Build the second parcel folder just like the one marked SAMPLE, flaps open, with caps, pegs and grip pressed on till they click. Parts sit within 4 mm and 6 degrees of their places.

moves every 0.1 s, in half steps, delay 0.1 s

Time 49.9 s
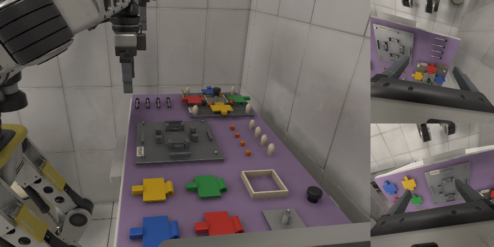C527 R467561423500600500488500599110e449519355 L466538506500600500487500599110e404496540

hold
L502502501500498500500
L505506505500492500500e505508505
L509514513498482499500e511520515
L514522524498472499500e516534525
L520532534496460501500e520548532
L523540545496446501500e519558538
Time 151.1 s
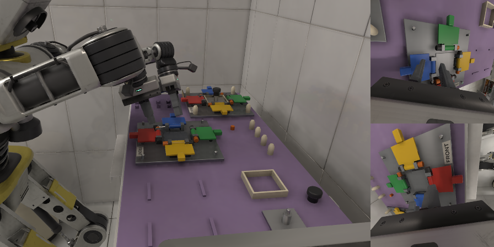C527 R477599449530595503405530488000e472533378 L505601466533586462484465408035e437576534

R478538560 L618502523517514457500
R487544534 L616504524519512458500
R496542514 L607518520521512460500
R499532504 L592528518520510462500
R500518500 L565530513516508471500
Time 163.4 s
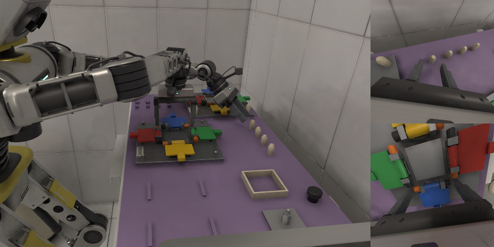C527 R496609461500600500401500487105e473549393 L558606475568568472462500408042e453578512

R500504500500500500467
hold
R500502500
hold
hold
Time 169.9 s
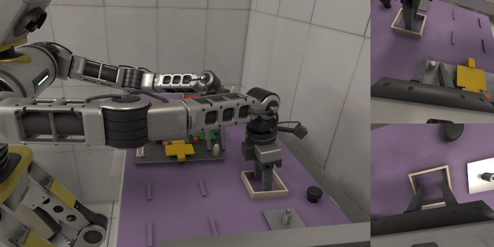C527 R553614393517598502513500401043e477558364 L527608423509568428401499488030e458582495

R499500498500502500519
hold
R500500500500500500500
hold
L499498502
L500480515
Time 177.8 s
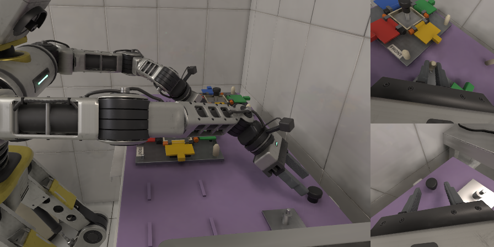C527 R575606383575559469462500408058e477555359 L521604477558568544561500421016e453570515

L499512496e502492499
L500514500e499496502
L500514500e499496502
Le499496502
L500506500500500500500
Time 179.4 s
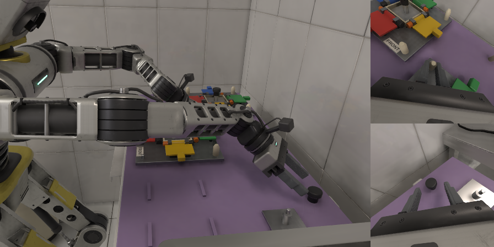C527 R575607383575559469462500408046e477556360 L520609476560566545560500420016e454567515

R529524491 L500498500
R529520491 L500498500499498502514
R522516493
R514512495
R507506496
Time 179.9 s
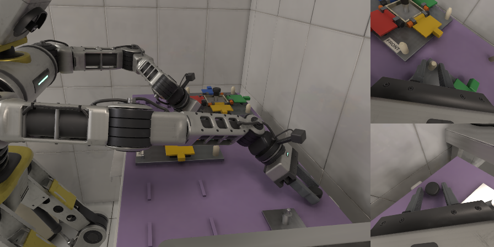C527 R582612381575559469462500408046e478563367 L520609476558568545561500421030e454566515

R502504501498500499460 L498496499
R500500500501502498460 L491480494
R498498499501502498467 L488462484498504501500
R501500498500500500500 L505444474497518505500
R500496500 L531436469496534507511
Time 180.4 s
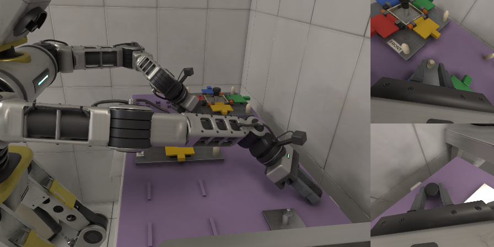C527 R582612381575559469461500408032e478563368 L519601473560569540556500417030e454563515

R499480502 L565454457494546507500
R497462495 L588476449495554505500
R482458475499508502500 L597490445496558501500
R463460453499516502500e492450444 L598500443495558495500
R449468435500520500500 L597512445497558489500
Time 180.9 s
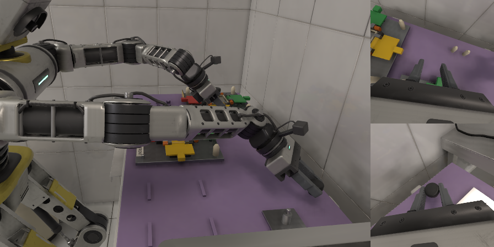C527 R576602374572559463454500411032e477555360 L545594457570571500504497400041e457560510

R443476425502524501500 L592522448498558485500
R445480428501524502500 L576542456499554481500
R450484437499520502500 L556556467500546477500
R466496456498514499500 L534552480501532482500
R482506475498510499500 L520536489499518489500
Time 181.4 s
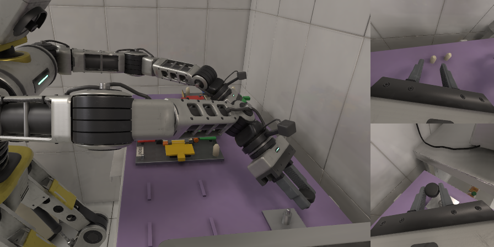C527 R564599359565559452441500420032e472548344 L560604448574561472465500406041e459570503

R492508490 L507518496499508496500
L500508500
L500502500
hold
hold
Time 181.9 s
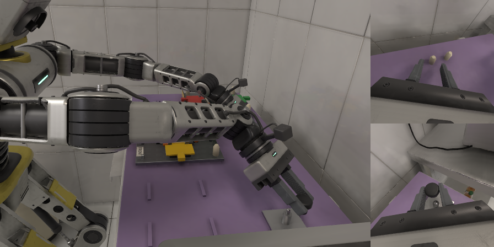C527 R564600357564559450439500421032e472549343 L561606448575559469462500408041e459572502

R489500510
R479502517
R479502515
R485504511
R492508506
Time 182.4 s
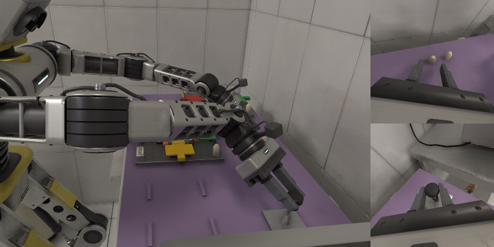C527 R559600361564559450439500421032e472548343 L561606448575559469462500408041e459572502

R497514503
R499516502
R500514500500498500500
R500508500
hold
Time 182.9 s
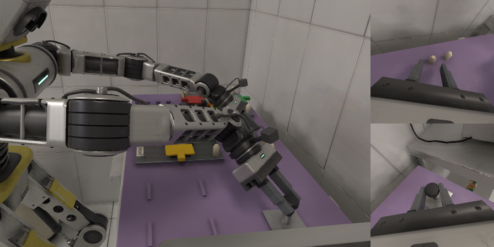C527 R559603361564559451439500421032e472549342 L561606448575559469462500408041e459572502

hold
R496514499499500502500e501496504
R492528498499500504500e503504505
R490534497498500506500
R488546497500500508500
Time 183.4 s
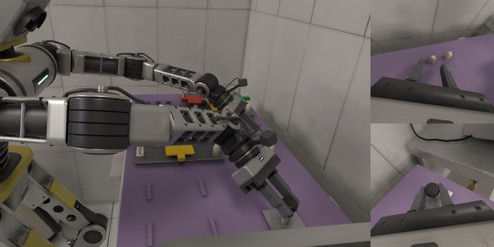C527 R559605361565558450439499420032e472549343 L561606448575559469462500408041e459572502

R486548496499500510500
L502504499
hold
hold
R494524498504502507500 L519514491500500500489
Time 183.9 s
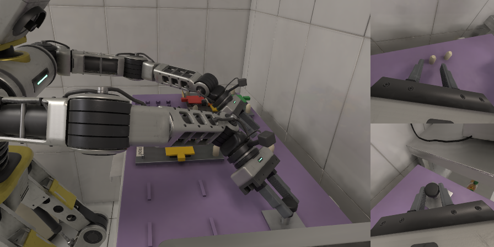C527 R559605361565557450440499420032e472550343 L561606448575559469462500408041e459572502

R502500501505502503500 L536524482
R504476501505500503500 L534524482500502500500
R499448504503496503500 L521516491
R489420520502484509500 L509508498
R474414537504472518500 L502500499500500500469
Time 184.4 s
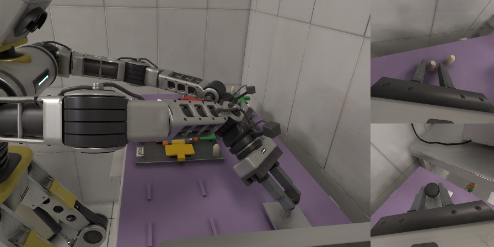C527 R558596363564562455444498417032e470545340 L568611445574559468461500408030e461574491

R459432562505462522500e476454475
R446458581505454522500e478462480
R437482591506454518500
R434494594507454514500 L500498500
R433500596507454512500 L500480500
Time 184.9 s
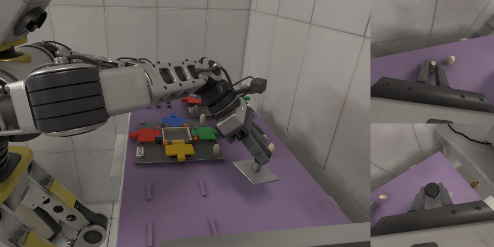C527 R541585387564576489487497401032e465537335 L568611445574559468461500408016e461574491

R433498598506452508500 L496458501502502501500
R433498598507452504500e497494497 L474444506507512506500
R433500598508452502500e499496502 L450444510512524511500
R433500598506452500500e503500505 L424462515515536514500
R431500596507452496500e504502507 L404482518516544517500
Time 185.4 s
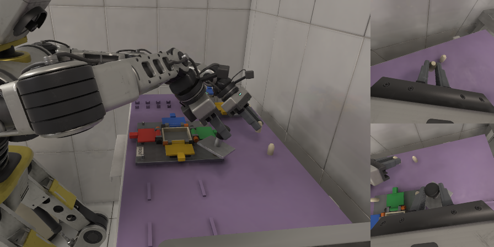C527 R525586411560578519528502404032e465536334 L558599447564566462446504416016e459567502

R433498596510454492500 L394492520514546516500
R433498596511454488500 L392498519512548516500
R433500596510454486500 L392502519509550515500
R434504592511456482500 L390502519505552512500e464502557
R441520584511460480500 L389502521501552511500
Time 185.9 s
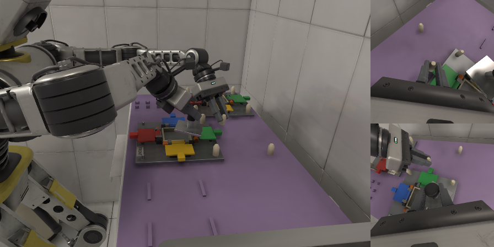C527 R505586440553566554569503428032e468539339 L525597453532578446412503452016e450566521

R451534568511466482500 L391502521497550510500
R468538541507478487500 L392502519496550509500
R485530519504488493500 L390500519492552506500
R497516505 L390500519488552505500
R500504500 L391500521484550504500
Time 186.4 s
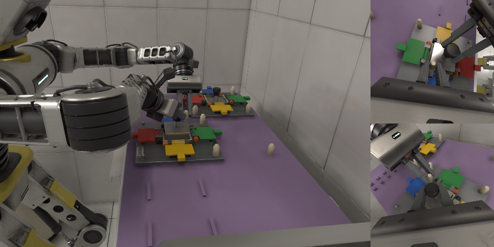C527 R499594448549559565580500440032e472548342 L496597458498575433400496498016e439570533

L391502521481548503500
L392504519477546500500
L400510517475542500500
L415518515477536500500
L446524511485524500500e474514512
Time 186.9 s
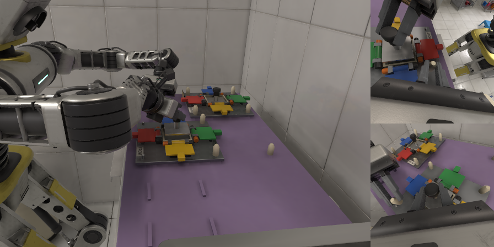C527 R499594448549559564580500439032e472548342 L470600463472561426406500535016e426577542

L474524506492512500500e488506505
L491514502496506501500
L498504499
hold
hold
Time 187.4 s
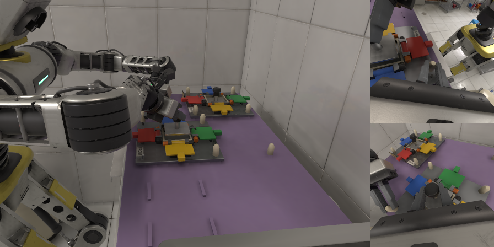C527 R499594448549559564579500439032e472548342 L468603464469558425408500539016e424578542

R498510499501500498500
R497520497
R497524497
R499522498
R500518500
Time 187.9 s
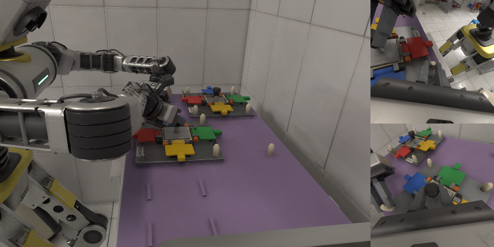C527 R499599448550558564579500439032e472551342 L468603464469559425408500539016e424578542

R500514500
hold
hold
hold
R500500500498500499516
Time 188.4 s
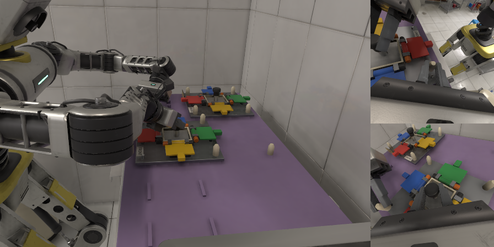C527 R499601448550559564579499439035e472553342 L468603464469558425408500539016e424578542

hold
R500502500500500500500
hold
R494492492
R486474482
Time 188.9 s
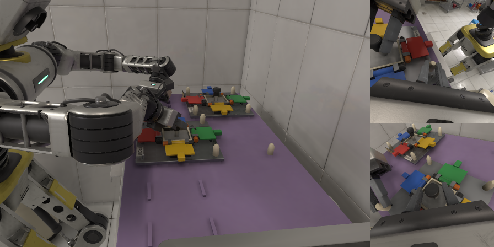C527 R498600447550559564579499439048e472552342 L468603464469558425408500539016e424578542

R488452476499504502500
R502432478497512505500
R525424482494522507494
R555428486494530509500
R582448486493536511500
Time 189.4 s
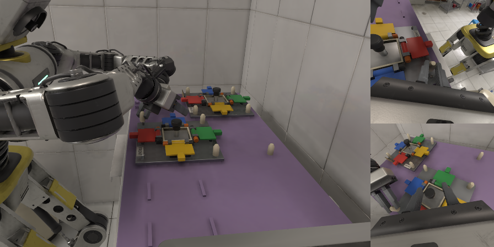C527 R505581441557564551566501425048e469539341 L468603464469559425408500539016e424578542

R599472485494536509500
R607492485495536505500e511488544
R610500483495536503500e513496547
R610500483498534499500e514504549
R610502481499534498500
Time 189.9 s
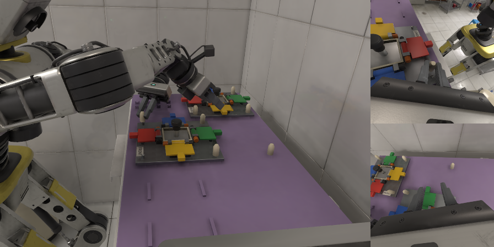C527 R535579437568568528538500407042e472536353 L468603464469559425408500539016e424578542

R610508483499536498500 L500500500
R605518484499538496500
R591544485498538491500
R567572489499538487500
R543590493501534488500
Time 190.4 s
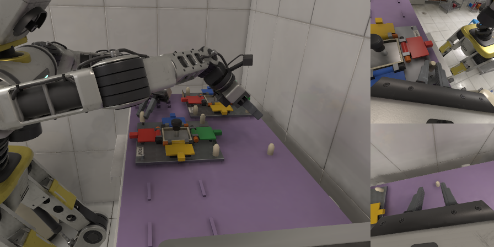C527 R559591433577564501503498400042e476545372 L468603464469559425408500539016e424578542

R528594495501530488500e504552557
R519580497501524488500
R512552501503516490500
R506530500501508496500
hold
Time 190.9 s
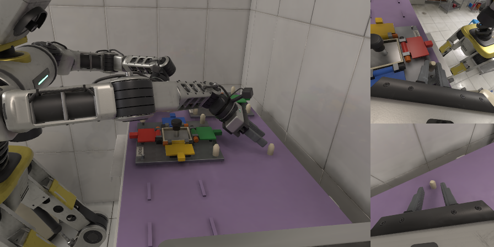C527 R563606432580559489487500401042e476556383 L468603464469559425408500539016e424578542

hold
hold
L499502510
L499504520
L499502520499498502500
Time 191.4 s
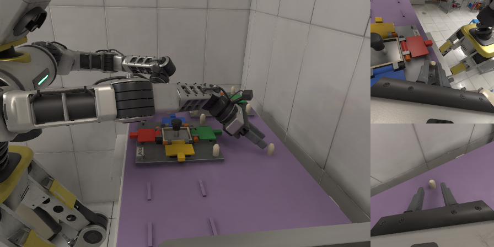C527 R563606432580559489487500401042e476556383 L468603466469558425408500539016e423578543

L498502514
L500508508
L501514504
L500516500
L501514498
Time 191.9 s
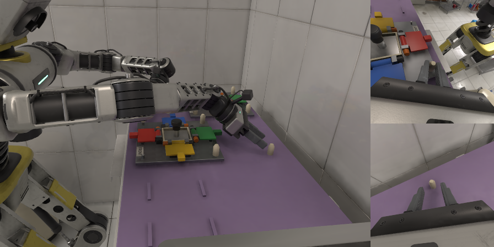C527 R563606432580559489487500401042e476556383 L468606468469558425408500538016e422579543

L500508500
hold
hold
L496512499501500502500
L494522500503500505500
L489528501
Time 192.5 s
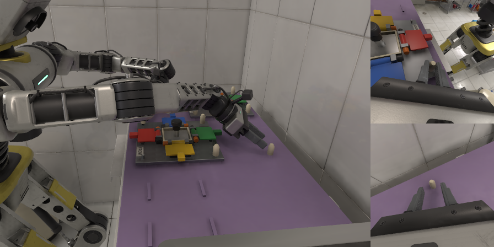C527 R563606432580559489487500401042e476556383 L468607468469558425407499538016e421579543

L487530501502502507500
L487530501504502507500
hold
hold
R517514498500500500489 L494510500504504501500
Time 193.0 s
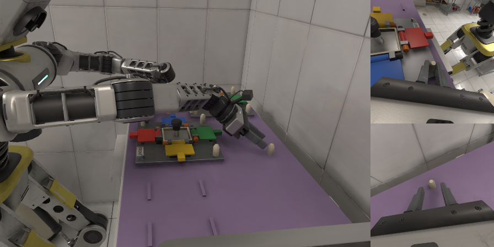C527 R563606432580559489487500401042e476556383 L468609468469556424407499537016e421580543

R532526496 L498500499505504497500
R532526496 L498496499503502497500
R523516498 L498496499501500498514
R511508499
hold
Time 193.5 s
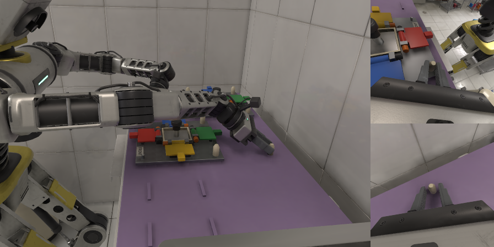C527 R569611431580559489487500401031e475563388 L467608468469558425408500538030e421580543

hold
L502500501
R501500498501500498469
hold
hold
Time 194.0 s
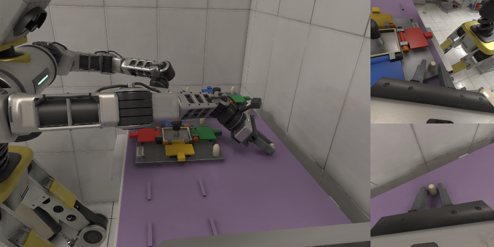C527 R569612431581558490487500401016e475562388 L468608468469558425408500538030e421580543

R499500502
L499498502
L503486511
R500496500 L511472521
R500478500 L524462533
R496456499499502502500 L536456545500500500529
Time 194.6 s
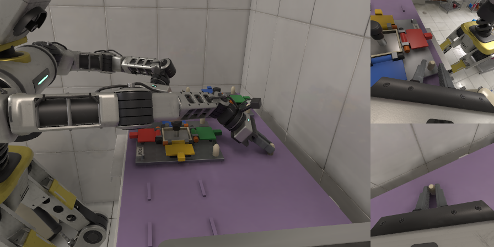C527 R569611431581558490487500401016e475561387 L469604471469558425408500538030e422578543

R483438495499506502500 L546454551
R463432492499510502500 L552456553
R436446485501514502500e501438457 L551460549
R414464482501516502500 L545464543
R402482479499516502500 L531474531
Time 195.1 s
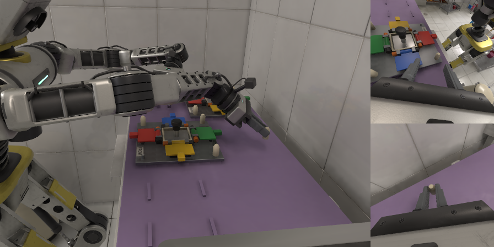C527 R556595429578560482478501403016e476547378 L484591486469558425408500538059e431573539

R398496478499516504500 L520486520
R398502478501516504500 L510494509
R398502479501518502500e495476480
R396502479500518500500e494478490
R396502479498518501500e495482495
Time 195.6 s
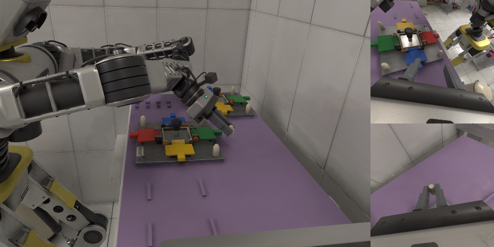C527 R530594424574561473465501406016e475540371 L486589489469558425408500538059e433572538

R398502479499518502500
R398502479500516500500e494480509
R398502479498516499500e484454523
R396502479498516499500e473438539
R396504479498518499500e465436547
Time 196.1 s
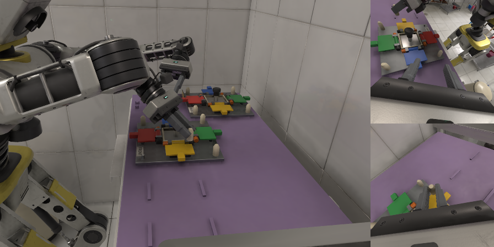C527 R499594418570560461451500413016e471530375 L486589489469558425408500538059e433571538

R400510478498518499500e461442556
R412526481498516499500e463458563
R429540486498514499500e471478565
R457542491500510500500e483498549
R480532497500506500500
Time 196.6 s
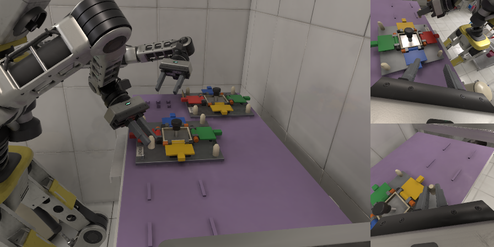C527 R479601413565558451440500420016e463521390 L486589489469558425408500538059e433571538

R492518498
hold
hold
hold
R496502509
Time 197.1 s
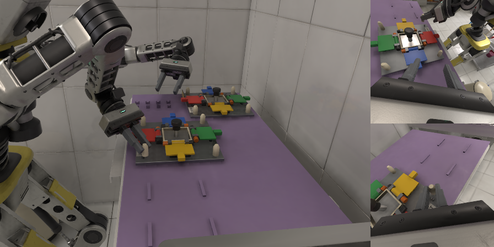C527 R478603413564558450439500421016e463522391 L486589489469558425408500538059e433572538

R491502518502500501500
R489502520
R492504514
R496508507
R499514502
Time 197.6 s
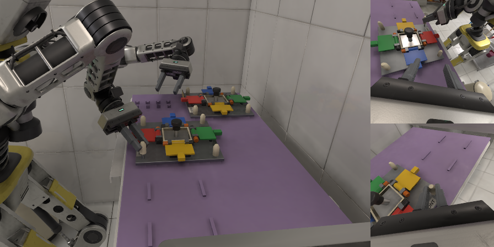C527 R475605417564559451439500421016e463524395 L486589489469558425408500538059e433572538

R500516500
R500514500
hold
hold
hold
R498512499
